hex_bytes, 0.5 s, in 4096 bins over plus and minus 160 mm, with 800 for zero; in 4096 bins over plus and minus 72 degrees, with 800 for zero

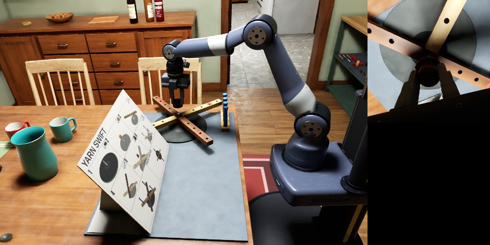R -62 579 1075, 0 100 0, 96 0 -27, 30. Base. Camera 721, -3 54 84, 100 6 0

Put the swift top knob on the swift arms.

8367FF9228008017C7FFF800800800
